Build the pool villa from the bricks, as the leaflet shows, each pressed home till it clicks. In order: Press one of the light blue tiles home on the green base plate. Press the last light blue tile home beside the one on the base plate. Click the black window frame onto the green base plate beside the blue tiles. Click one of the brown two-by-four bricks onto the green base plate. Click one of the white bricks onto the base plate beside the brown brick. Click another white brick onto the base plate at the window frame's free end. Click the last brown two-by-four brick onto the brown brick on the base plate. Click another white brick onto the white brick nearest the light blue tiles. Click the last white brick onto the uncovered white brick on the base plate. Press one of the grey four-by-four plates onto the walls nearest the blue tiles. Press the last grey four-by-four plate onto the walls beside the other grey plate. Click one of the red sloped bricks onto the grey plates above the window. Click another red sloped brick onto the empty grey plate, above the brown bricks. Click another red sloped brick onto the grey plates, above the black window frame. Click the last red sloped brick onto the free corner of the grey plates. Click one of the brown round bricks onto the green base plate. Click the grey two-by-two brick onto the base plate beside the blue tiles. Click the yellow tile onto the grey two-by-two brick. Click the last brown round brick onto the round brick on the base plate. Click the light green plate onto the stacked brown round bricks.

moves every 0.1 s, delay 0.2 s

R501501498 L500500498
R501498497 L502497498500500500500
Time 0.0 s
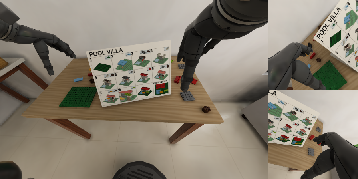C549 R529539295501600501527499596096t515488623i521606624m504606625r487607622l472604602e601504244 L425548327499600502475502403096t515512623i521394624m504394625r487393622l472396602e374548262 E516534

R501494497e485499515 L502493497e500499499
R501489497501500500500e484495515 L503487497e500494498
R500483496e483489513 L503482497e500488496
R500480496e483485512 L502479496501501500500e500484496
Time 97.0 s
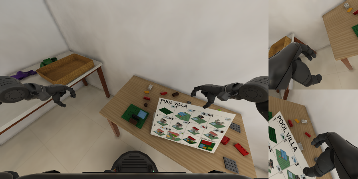C547 R592605323500600500473499596069t515505625i524589626m506589625r490540566l478539559e632585235 L407605323500600500474501403050t515486624i524421625m507420625r490460566l478461560e362549232 E500547

hold
hold
hold
B505495496
B513486488
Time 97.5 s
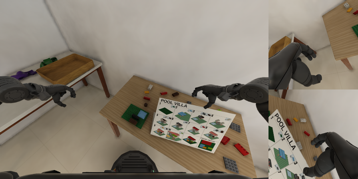C547 R593605323500600501475499597069t515505625i524589626m506589625r490540566l478539559e631586234 L407605323500600500474501403050t515486624i524421625m507420625r490460566l478461560e362549232 E500547

B523476479
B531467472
B537460466
B541455462
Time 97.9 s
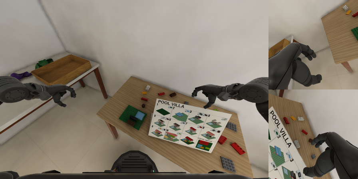C547 R594605324501600501475499597069t515505625i524589626m506589625r490540566l478539559e633586237 L407605324501600501474501403050t515486624i524421625m507420625r490460566l478461560e364549235 E500547

B542453460
B543453460
B540456463
B536460467
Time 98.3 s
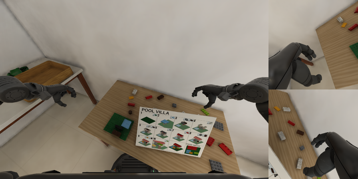C547 R593605323500600500475500597069t515505624i524589626m506589625r490540566l478539559e632586234 L407605323501600500474500403050t515486624i524421625m507420625r490460566l478461560e362549232 E500547

B529468473
B522477479
B513487488
hold
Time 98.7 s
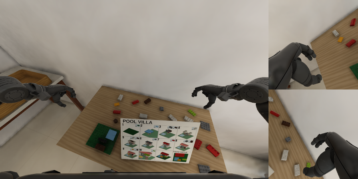C548 R592606322500600500474500597069t515505624i524589626m506589625r490540566l478539559e630586233 L406605323500600500474500403050t515486624i524421625m507420625r490460566l478461560e361549230 E500547

hold
hold
hold
hold
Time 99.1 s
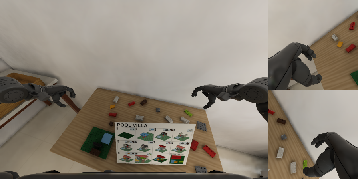C548 R592605322500600500474499597069t515505625i524589626m506589625r490540566l478539559e631586234 L406605323500600500474500403050t515486624i524421625m507420625r490460566l478461560e361548231 E500547

hold
hold
hold
hold
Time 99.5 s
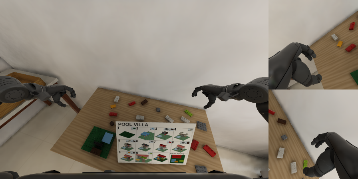C547 R593605323500600501474499597069t515505625i524589626m506589625r490540566l478539559e631586234 L407605323500600500474500403050t515486624i524421625m507420625r490460566l478461560e362549232 E500547

L510505501500504500500t500501500i500499500m500499500
L523511503500509500500t500507500i500493500m500494500
L536518504500514500500t500512500i500488500m500488500
L543521505500517500500t500513500i500487500m500487500
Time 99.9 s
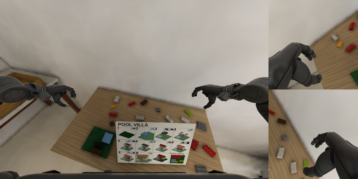C547 R593605323500600501475499597069t515505625i524589626m506589625r490540566l478539559e631586235 L408606324500600501472501404050t515486624i524421625m507420625r490460566l478461560e362550233 E500547

L547524505500519500500
L547524505500519500500
L547524505500519500500
L547524504500519500500
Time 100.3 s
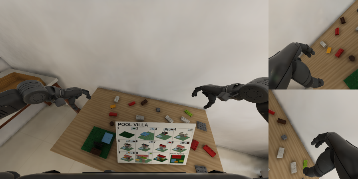C547 R593605323500600501475499597069t515505625i524589626m506589625r490540566l478539559e631586234 L425615325500600500451500413077t515499625i524407625m507407626r490460566l478461560e363561244 E500547

L547523504500519500500
L547523504500519500500
L548523504500519500500e524529535
L546523505500519500500
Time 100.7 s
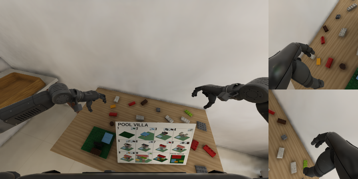C547 R593605323500600501475499597069t515505625i524589626m506589625r490540566l478539559e631586234 L444625327500600500429500430079t515501624i524406625m507406625r490460566l478461560e369576258 E500547

L546523505500519500500
L546523504500519500500
L547524503501519499500
L547523504501519499500
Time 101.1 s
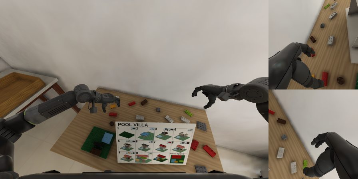C547 R593605323500600501475499597069t515505625i524589626m506589625r490540566l478539559e631586234 L464635328500600499412499452079t515501624i524406625m507406625r490460566l478461560e380588273 E500547

L546523504500518500500
L546523504500518500500
L546524504500519500500
L545523504501519500500
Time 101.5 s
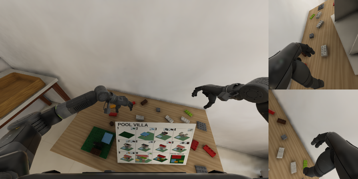C547 R593605323500600501475499597069t515505625i524589626m506589625r490540566l478539559e631586234 L484645330500600500402500478079t515501624i524406625m507406625r490460566l478461560e396597285 E500547

L543526503501518499500
L538529503501515499500
L526529502500511500500
L515527501500506500500
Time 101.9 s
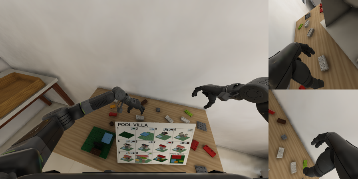C548 R593605323500600500475499597069t515505625i524589626m506589625r490540566l478539559e631586234 L503656332500600500400500506079t515501624i524406625m507406625r490460566l478461560e415603294 E500547

L505521500
L501516499501501499500
L499508499
hold
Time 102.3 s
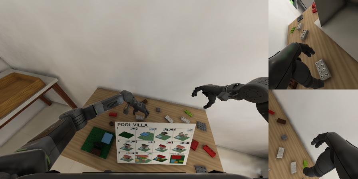C548 R592605322500600500475499597069t515505625i524589626m506589625r490540566l478539559e630586234 L511667332499600499401500516079t515501624i524406625m507406625r490460566l478461560e427606295 E500547

hold
hold
hold
L498498500
L498497500
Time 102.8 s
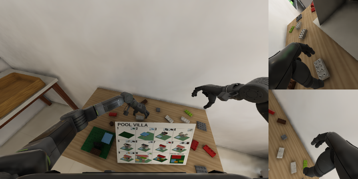C547 R592605323500600501474499597069t515505625i524589626m506589625r490540566l478539559e631586234 L511669332500600500401500517079t515501624i524406625m507406625r490460566l478461560e427607294 E500547

hold
hold
hold
L499510500
L500520500e507504498
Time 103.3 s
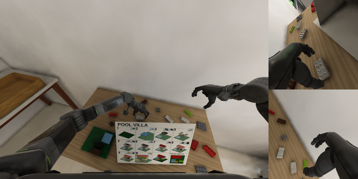C547 R592605323500600500475499597069t515505625i524589626m506589625r490540566l478539559e631586234 L511669332500600500401500517079t515501624i524406625m507406625r490460566l478461560e427607294 E500547

L500521499
L500516500
L499512500
L499508499
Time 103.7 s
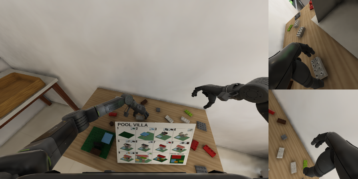C547 R592605323500600500475499597069t515505625i524589626m506589625r490540566l478539559e631586234 L511675332500600500401500517079t515501624i524406625m507406625r490460566l478461560e429609293 E500547

hold
hold
L499499500
hold
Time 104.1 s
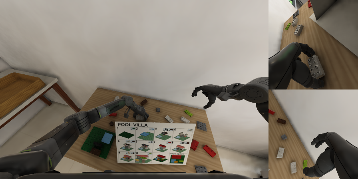C547 R592605323500600500475499597069t515505625i524589626m506589625r490540566l478539559e631586234 L511679332500600500401500517079t515501624i524406625m507406625r490460566l478461560e431610292 E500547

Lt500498500i500503500m500503500
Lt500496500i500505500m500505500
Lt500496500i500505500
Lt500496500i500505500m500505500
Lt500496500i500505500m500505500
Lt500496500i500505500m500505500
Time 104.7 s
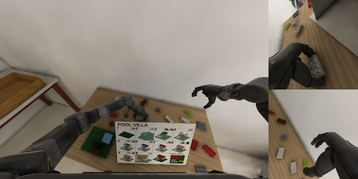C547 R592605323500600501475499597069t515505625i524589626m506589625r490540566l478539559e631586234 L511679332500600500401500517071t515497624i524411625m507411625r490460566l478461560e431610292 E500547

Lt500496500i500505500m500505500
Lt500496500i500505500m500505500
Lt500501500i500505500m500505500
Lt500497500i500501500m500501500
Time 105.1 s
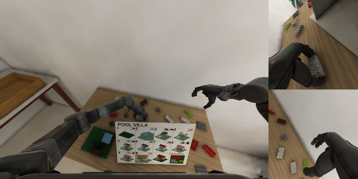C547 R592605323500600500475499597069t515505625i524589626m506589625r490540566l478539559e631586234 L511679332500600500401500517062t515493624i524417625m507416626r490460566l478461560e431610292 E500547

Lt501487500i499504500m500504499r500500498l501500498
Lt501478498i499507499m500506498r500500497
Lt501478498i499509499m499509498l501500497
Lt501478498i499511499m499511498r500500497
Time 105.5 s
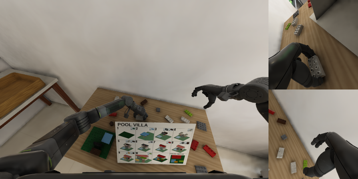C547 R592605323500600500475499597069t515505625i524589626m506589625r490540566l478539559e631586234 L511679332500600500401500517059t515492625i524418625m507418625r490460565l479461559e431610292 E500547

Li499512499r500500497l501500498
Ll501500498
Lm500511498r500500497l500500498
L499498500
L499491500r500499497l500500498
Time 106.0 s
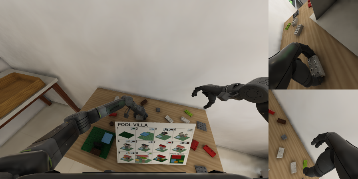C547 R592605323500600501475499597069t515505625i524589626m506589625r490540566l478539559e631586234 L511679332500600500401500517058t515491625i523418625m506418625r490460561l479461555e431610292 E500547

L499483500
L500474500r500499498l500499498
L500467499500499500500
L499463499r500499498
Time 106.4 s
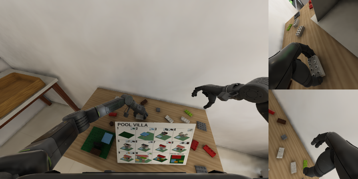C547 R592605323500600500475499597069t515505625i524589626m506589625r490540566l478539559e631586234 L511675332500600500401500517058t515491625i523418625m506418625r490459558l479461553e429609293 E500547

L499463500
L497463499500499500500t500479498l500499499
L496461498500498500500r499499499e487484508
L492461496499495500500
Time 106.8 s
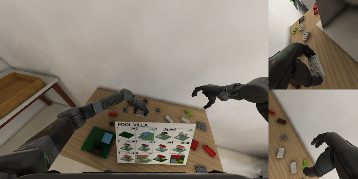C547 R592605323500600501475499597069t515505624i524589626m506589625r490540566l478539559e631586234 L511660332500600500401500516058t515491625i523418625m506418625r490458556l478460552e425605296 E500547

L487461494499492500500
L480463491500488500500
L474467489500484500500
L471475488500481500500
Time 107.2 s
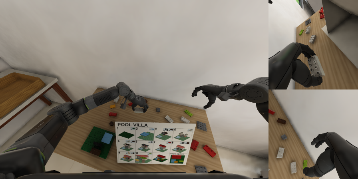C548 R592605322500600500475500597069t515505625i524589626m506589625r490540566l478539559e631586234 L507644330500600500400500507058t514491625i523418625m506418625r490458556l478459551e418598297 E500547

L471482487500480500500
L471488487499480500500
L471493487499481500500
L471496488500481500500
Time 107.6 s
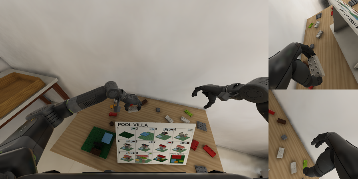C547 R592605323500600501474499597069t515505625i524589626m506589625r490540566l478539559e631586234 L496634326500600501402500480058t514491625i523418625m506418625r490458556l478459551e403595292 E500547

L471497487500481500500
L470498487500480500500
L470499487500480500500
L471500488499481500500
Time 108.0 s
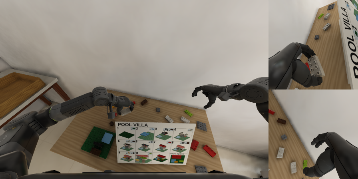C547 R593605323500600501474499597069t515505625i524589626m506589625r490540566l478539559e631586234 L484632320500600501412500453058t514491625i523418625m506418625r490458556l478459551e392595283 E500547

L470500488499481500500
L470500488500480500500
L470500487500480500500
L471500487500481500500
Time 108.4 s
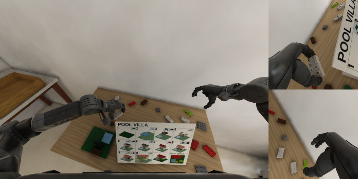C547 R593605323500600501475499597069t515505625i524589626m506589625r490540566l478539559e631586234 L472632315500600500429500430058t514491625i523418625m506418625r490458556l478459551e382593272 E500547

L471501488500481500500
L471503488500481500500
L472508489499481501500t502479498r500499500
L474519489499482501500
